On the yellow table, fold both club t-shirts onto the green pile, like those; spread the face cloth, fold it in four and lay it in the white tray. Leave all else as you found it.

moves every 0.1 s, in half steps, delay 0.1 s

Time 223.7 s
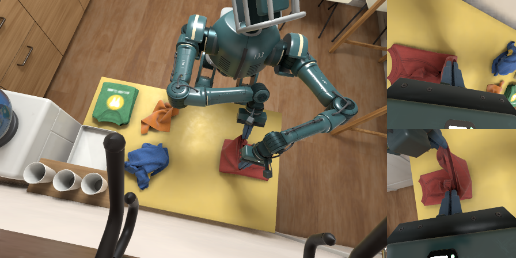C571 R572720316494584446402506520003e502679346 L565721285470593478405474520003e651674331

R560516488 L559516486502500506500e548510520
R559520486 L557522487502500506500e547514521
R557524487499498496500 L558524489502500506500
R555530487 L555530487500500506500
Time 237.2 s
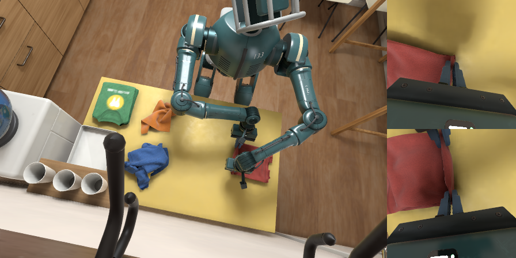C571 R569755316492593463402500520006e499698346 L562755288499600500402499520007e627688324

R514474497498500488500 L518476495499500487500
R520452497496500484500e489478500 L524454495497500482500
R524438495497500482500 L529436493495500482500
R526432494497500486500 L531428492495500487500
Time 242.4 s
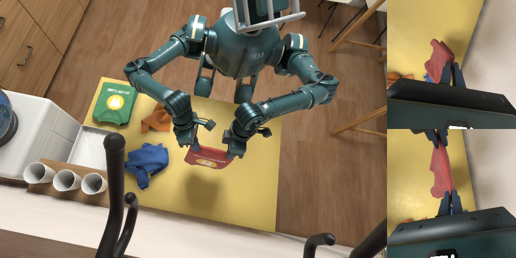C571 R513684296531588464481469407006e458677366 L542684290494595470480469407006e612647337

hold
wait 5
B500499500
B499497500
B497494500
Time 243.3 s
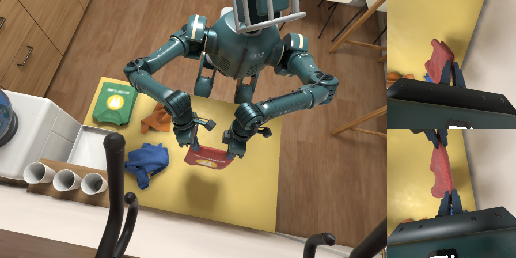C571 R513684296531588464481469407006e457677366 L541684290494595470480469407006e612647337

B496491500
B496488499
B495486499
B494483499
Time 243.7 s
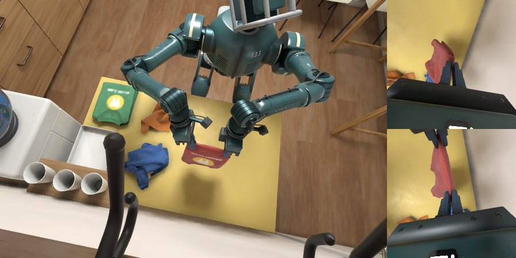C571 R509684298531588464481469407006e454677368 L538684292494595470480469407006e609647339

B493481500
B492479500
B491476499
B490474499
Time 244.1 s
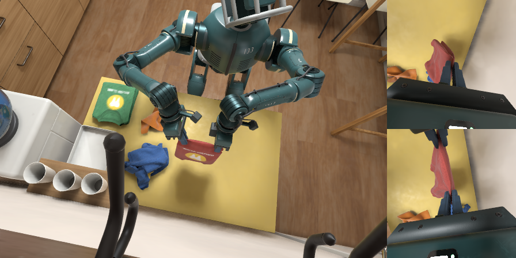C571 R502684302531588464480469407006e447677372 L530685296494595470480469407006e601647344

B489472499
B489471499
B488469499
B488467499
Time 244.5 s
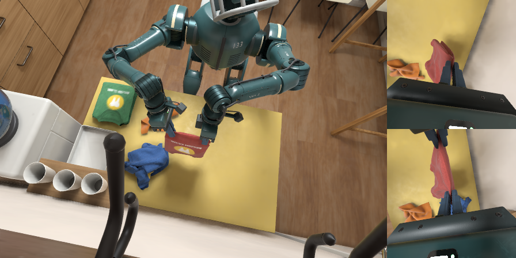C571 R490684310531588464480469407006e435677380 L519684303493595470480469407006e590647350

B487466498
B487465498
B486463499
B486462499
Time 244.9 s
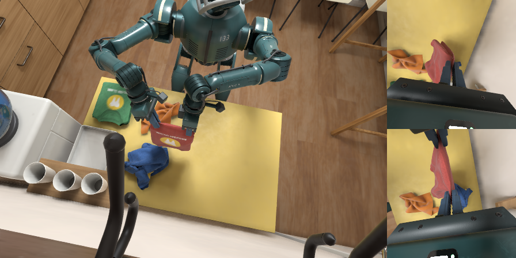C571 R476684318531588464480469407006e421677388 L504685312493595470479469407006e576647359

B485461499
B485461499
B485461498
B486461498
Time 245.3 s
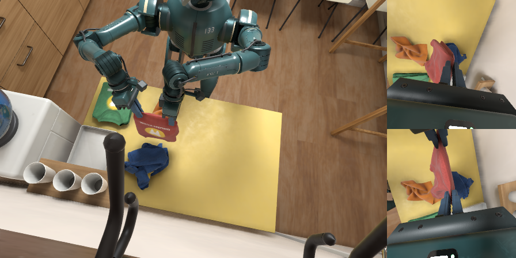C571 R460684328530588464479469407006e406677398 L489684322493595470479469407006e560647368

B486461499
B485461499
B485461498
B486462498
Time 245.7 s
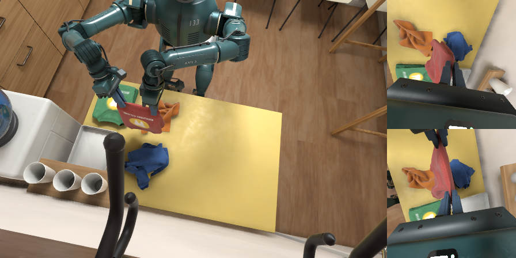C571 R441684339530588463479469407006e386677411 L470685333493595470478469407006e540647380

B486463499
B486464499
B487465499
B487466499
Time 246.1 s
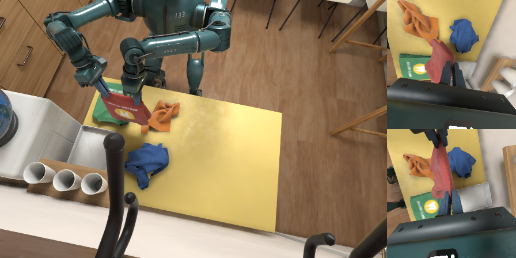C571 R426684349530588463478469407006e371677421 L455684342493595470478469408006e525647389

B488467499
B489469499
B489471499
B490474499
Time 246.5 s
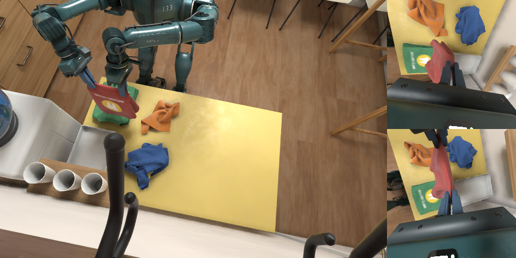C571 R413684357530588463478469408006e358677429 L441684350493595470478469408006e512647397

B491476499
B491478499
L500500500 B492479499
B493482499
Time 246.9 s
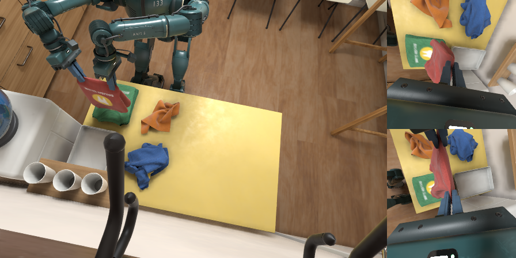C571 R403684363530588463478469408006e349677435 L432685356493595470478469408006e503647402

B494485500
B495487500
B497489500
B498492499
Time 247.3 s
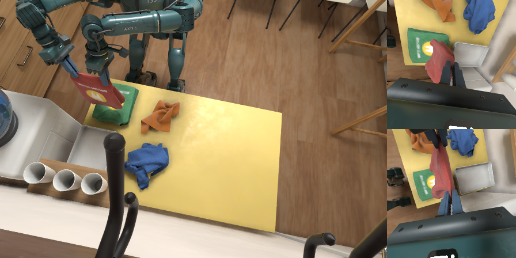C571 R398684367530588463478469408006e345677438 L426684360493595470477469408006e498647405

B498496499
hold
hold
hold
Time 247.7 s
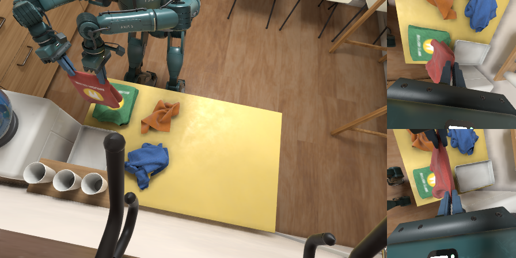C571 R395684368530588463478469408006e343677440 L424684361493595470477469408006e496647406

hold
hold
hold
hold
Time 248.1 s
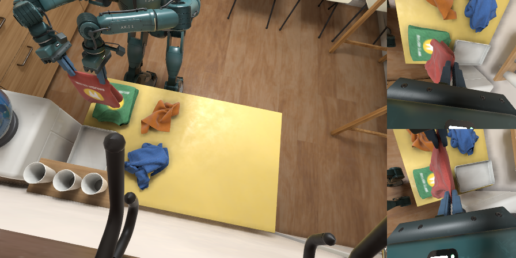C571 R395684368530588463478469408006e343677440 L424684361493595470477469408006e496647406

hold
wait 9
R500502489498500501500 L500502489498500501500
R499506475496498501500 L500506477496498501500
R500512461494498502500 L501510463494498500500
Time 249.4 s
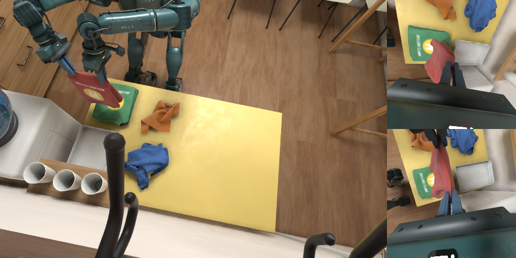C571 R395684367530588462478468408006e343677439 L424684360492595469477468408006e496647406

R501514452490498502500 L502514454490498502500
R501514448488498502500 L500516451489498504500
R499516447489496504500 L500516449489496504500
R496520450489496504500 L498520451488496502500
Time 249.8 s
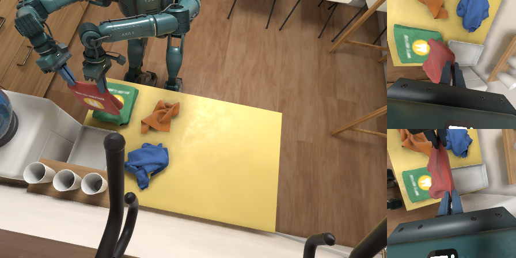C571 R396688356529586457480462410006e348678435 L424688350491592462480461410006e494651404

R495524453488498502500 L495524453488498502500
R493528453488500502500 L492528456490498502500e485516495
R492530456490500502500 L492532458492498501500e483516496
R493536464492500501500 L493536464491500504500
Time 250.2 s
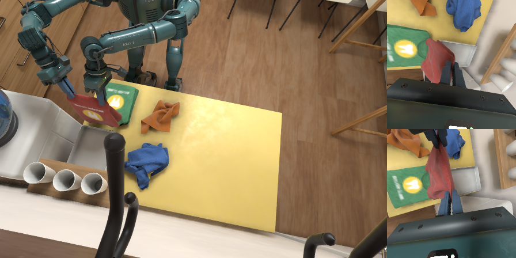C571 R395693346528583451482455413006e349680433 L423693341491589456481455413006e492654403

R494540474492500501500 L494540472491500504500
R499542496 L498542494
R503540518496500501500 L503542518
R507536534 L509534535498500501500
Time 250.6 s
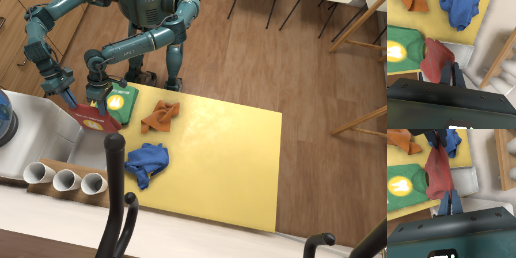C571 R394703342527580447482450415006e347687434 L422703336490587451482450415006e494659400

R510526543 L510526543498500501500e532486500
R510518548498498501500 L510518548496500501500e529480504
R510514550496498500500 L510512550e530480506
R510512550 L510510550498500501500
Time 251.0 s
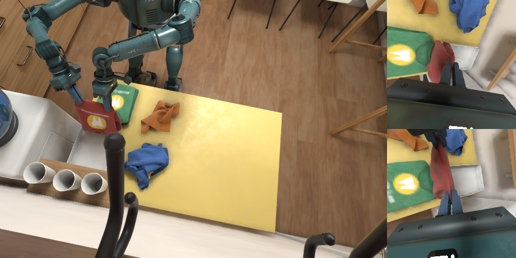C571 R395708350527580446483449416006e342690439 L424708344489586450483449416006e499656401

R510512550498500501500 L510512550496500500500
R510516548496500501500 L510518548496500500500
R510520548496500501500 L510520548496500501500
R510524543496500501500 L510522543496500501500
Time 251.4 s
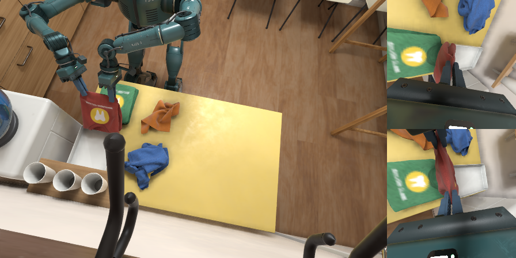C571 R398711362526578443483446418006e335693447 L426711356489584447483446418006e506653402

R509526541496500501500 L509524541496500501500
R506520532496500500500 L507522534496500501500e504490505
R505516524 L505516524
R502508512498498501500 L502508512
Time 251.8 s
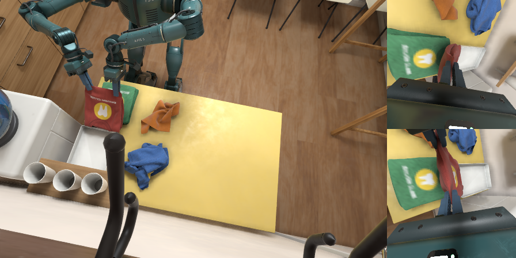C571 R399716370526576441483443420006e332695451 L428716364488582444483443419006e507652403

R501504504
hold
hold
hold
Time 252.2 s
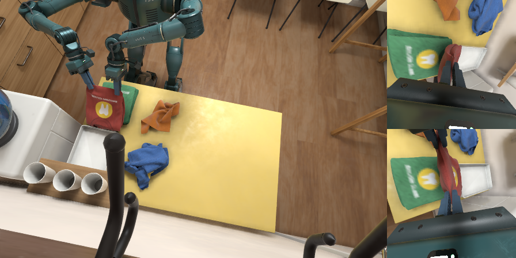C571 R400717372526576440484443420006e331696452 L428717366488582444483443419006e507651403

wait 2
R503504507 L503504507498500501500
R506510515498500501500 L506510517496500501500
R507518525496500501500 L509516524496500500500
R510522531496500501500 L510522531496498500500
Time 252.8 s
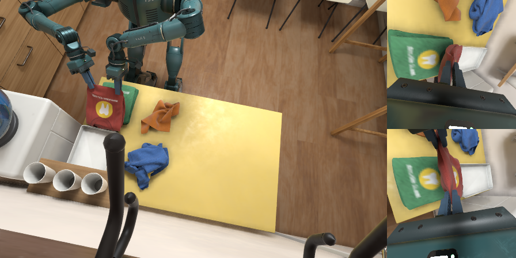C571 R401718374526575440484442420006e330697454 L429718368488581443483442420006e508651403

R512524532496500500500 L510526532496498501500
R510526531496500500500 L510526532496500501500
R510526531496500501500 L510526531496500501500
R510528531496500501500 L508528531496500501500
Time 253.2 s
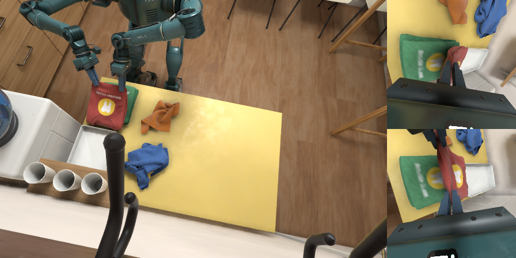C571 R402723380526574437484439422006e329699457 L431723374488580441484440422006e508651403

R507530529496500501500 L507530529496500500500
R507530529496500501500 L507530529496500500500e485502499
R507530529496500501500 L507530529496500501500e483502500
R506530528494500500500 L506530528494500502500
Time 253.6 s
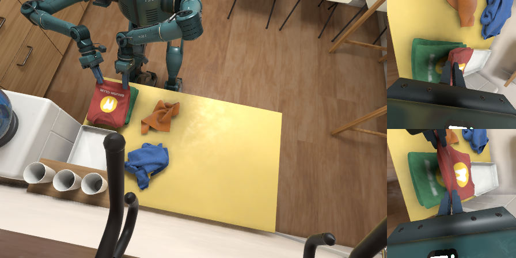C571 R404730387524572435484437424006e327703461 L433731382487578438484437424006e505653402

R506534526 L506532526
R503536525496500501500 L503534525496500501500
R504534522 L505534524
R506532521498498501500 L504534522497500499500
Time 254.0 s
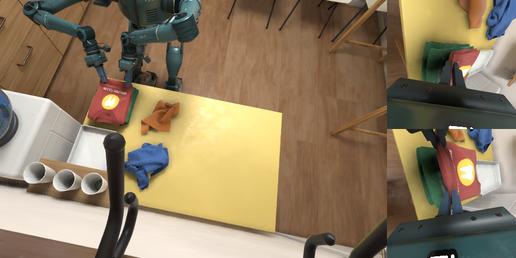C571 R405737392524570433484434426006e326706465 L434737387486576436485434426006e502655401

R505528518498500501500 L505530518497500499500
R501522513498500501500 L502520512498500501500
R500512506 L502510506
L501504502
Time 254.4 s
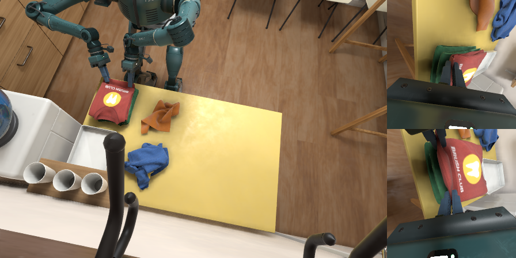C571 R406743396524569432485433427006e326710467 L435743390486574435485433427006e498659400

hold
hold
R500500500500500500510 L500500500500500500505
R500500500500500500509 L500500500500500500508
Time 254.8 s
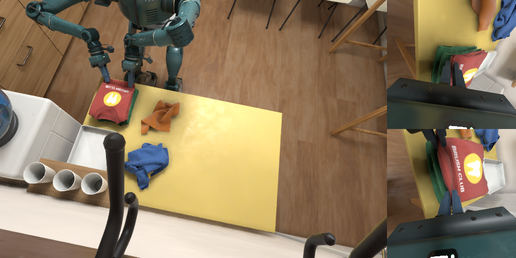C571 R406744396524569432485433427006e326710468 L435744391486574435485433427006e498659400

L500498500502500499500
R501498502502500499507 L501498502502500499508
L501498502
R501496502502500499513 L501496502502500499505
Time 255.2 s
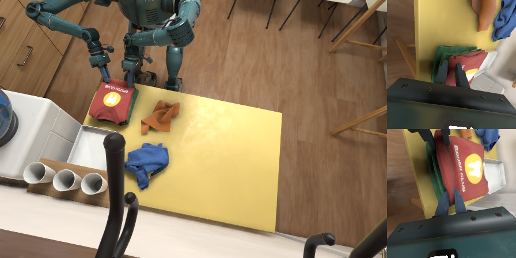C571 R406743397524569432485434427015e326710468 L435743391486575435485434427022e498659400

R501492504506500498500 L501492504506500498500
R500488506508500499500e497482493 L500488506508500499503
R501482508510500498500 L501482508510500498500
R502478510512500498504 L502478510512500498500
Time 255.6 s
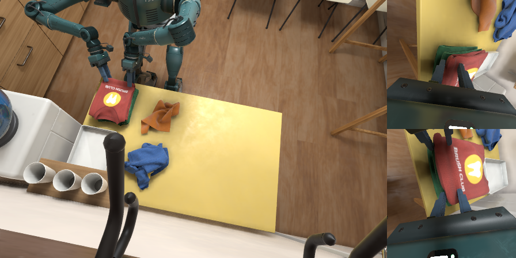C571 R406742398525572435484437424028e326708467 L435742392487577438484437424030e499658400

R504476509512500498500 L501476508512500498500e516478509
R503476507510500498500 L503476507510500498500
R501484504 L501484504
hold
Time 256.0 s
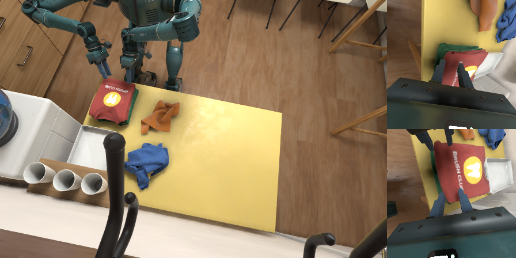C571 R407737400526576441483444419032e326704465 L435737394488583445483444419030e503654402

hold
hold
R500488494504502500503 L505488492503496501504
R498472484507504502506 L508472482506490504508
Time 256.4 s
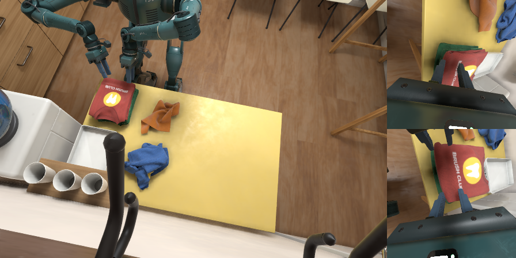C571 R407736400526577442483444419032e326703464 L436736394489583445483444419031e504653402

R496454474511508502500 L513454472509486507500
R496444467513510501505 L516442464512482508505
R497436465516510502500 L518438459512480508500
R497436465516510502504 L518438459512480508504
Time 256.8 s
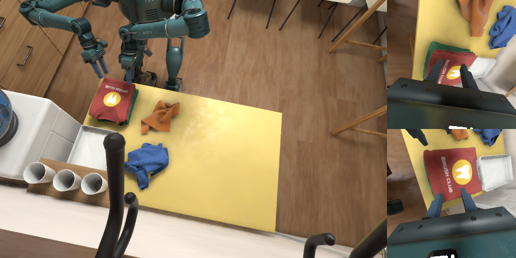C571 R406725393522582447479452415043e329699457 L439725387490586451496450413043e512651403

R497436465516510502500 L519436461512480508500
R498440467514510503503 L516440464512482508500e530488512
R498450473511508502500 L513450467509484507500
R499464481509504501500 L510466477506488504500
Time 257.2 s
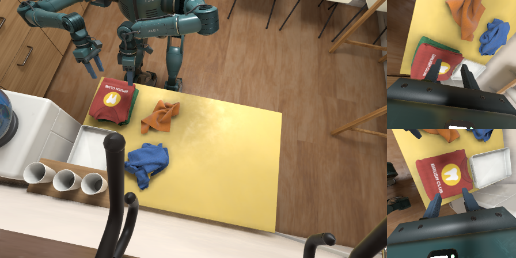C571 R406712386517588456473461412050e335690446 L442711379491590457512458410047e521649405

R498480490 L504482488
R499494498500502500500 L500494496500498500503
hold
L500500500
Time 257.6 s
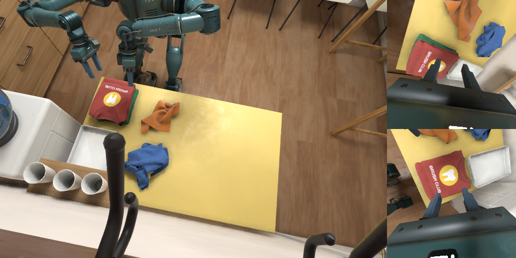C571 R406708384516590458472464411050e338687443 L443708376492591459516460410050e522648406

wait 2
B501501500
B502504500
B504508500
B507512500
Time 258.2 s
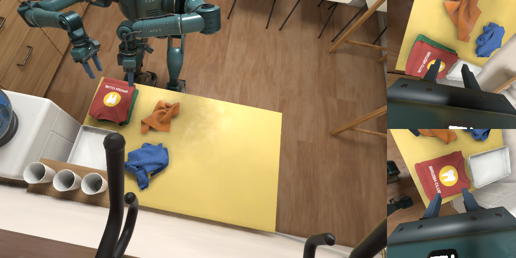C571 R406708384516590458471464411050e338687443 L444708376492591458516460410050e523648406

B509515500
B511519500
B513522500
B514526500
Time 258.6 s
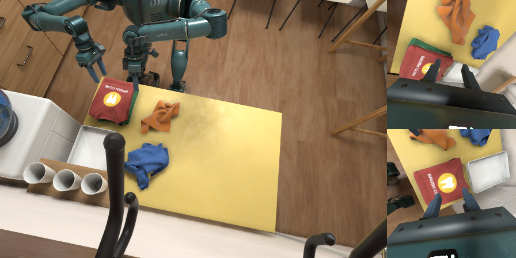C571 R414708377516590458472464411050e346687436 L452708369492591458516460410050e531648399

B516529500
R502500499 B518531500
B519533500
B520534500
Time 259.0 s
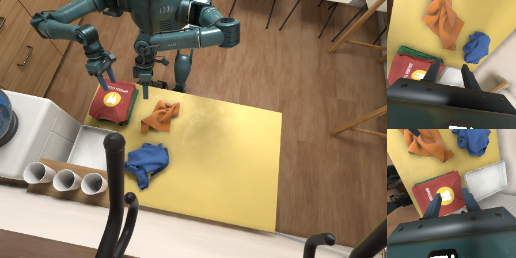C571 R426708366516590458472464411050e358687425 L463708358492591458516460410050e542648388

B521536500
B521537500
B521538500
B521537500
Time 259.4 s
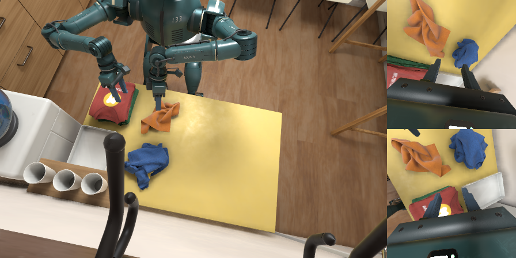C571 R440708354516590458472464411050e372687413 L477708346492591458516460410050e557648376

B521537500
B521537500
B520535500
B519533500
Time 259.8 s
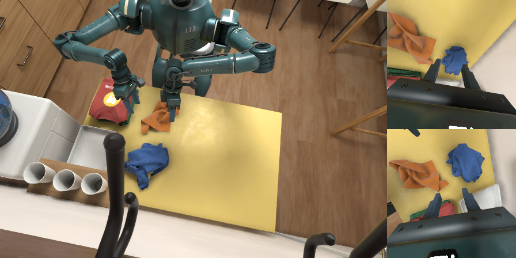C571 R454708341516590458472464411050e386687400 L491708333492591459516460410050e570648363

B518532500
B517530500
B516527500
B514524500
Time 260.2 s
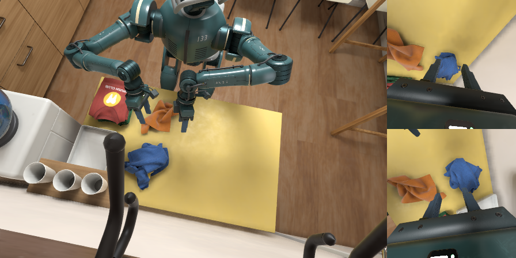C571 R464708332516590458472464411050e395687392 L502708324491591459516460410050e579648355

B512521500
B509517500
B507513500
B505509500
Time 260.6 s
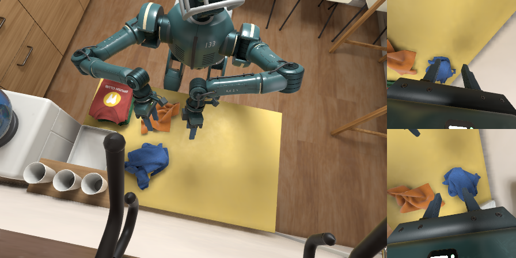C571 R472708325516590458472464411050e404687384 L509708317492591458516460410050e588648347

B503505500
hold
hold
hold
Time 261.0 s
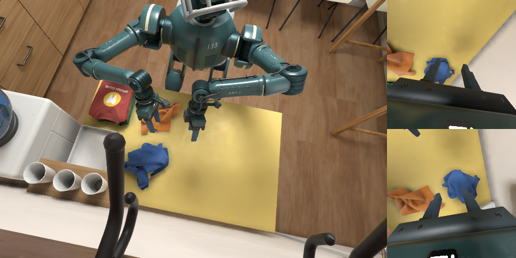C571 R473708324516590458472464411050e405687383 L510708316492591458516460410050e590648346

hold
R494504496500494504500
R487506494499486509500
R481510490501478513500
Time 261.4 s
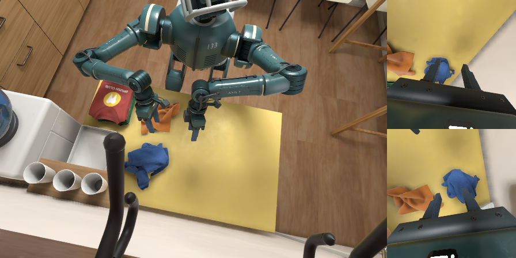C571 R472709324515590459475463410050e405687383 L510708316492591458516460410050e589648346

R475512486499472515500
R473514485499470515500
R473514487499472515503
R475514486500472517500
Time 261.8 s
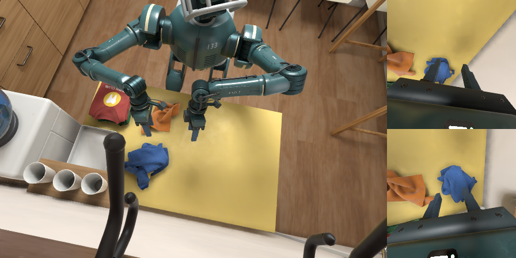C571 R466711321514591462499461408050e404688384 L510708316492591458516460410050e590648346

R475512486500472517500
R473512485500470517500
R473514485498470518500
R473514485498472518500
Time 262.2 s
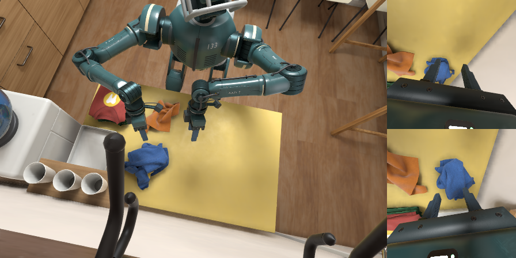C571 R461714318510593464524463410053e403688385 L510708316492591458516460410050e590648346

R475512486499472515500
R475512486499472515500
R473512487500472517503
R473512485500470517500
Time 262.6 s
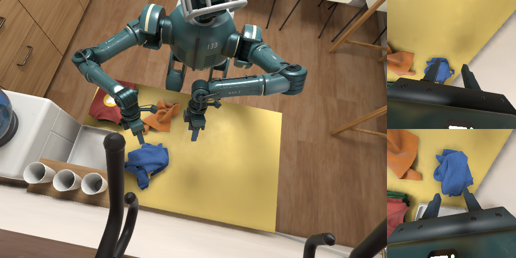C571 R454717314506594466550468420056e403689385 L510708316492591458516460410050e590648346

R473512485498470518500
R473514485498472518500
R475514484499472515500
R475512484499470515500
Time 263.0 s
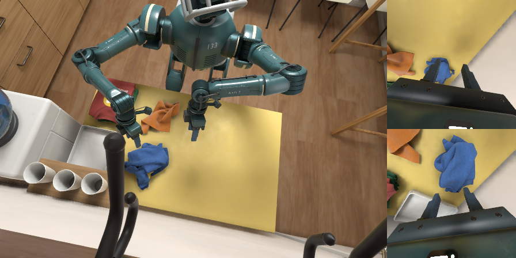C571 R449720311502594466568474432056e403689385 L510708316492591458516460410050e590648346

R473512485500470517503
R473512485500472517500
R475512484500472517500
R475512484498472518500
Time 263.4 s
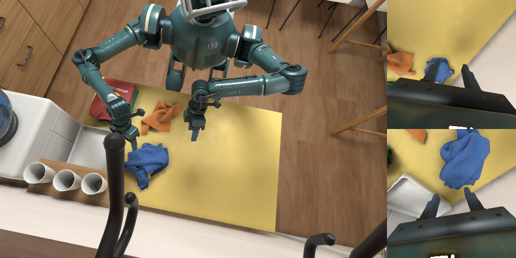C571 R443723307498594466585484449059e403689386 L510708316492591458516460410050e590648346

R475512484498472516500
R473512485499472515500
R473512487500470517500
R479510489499476513500
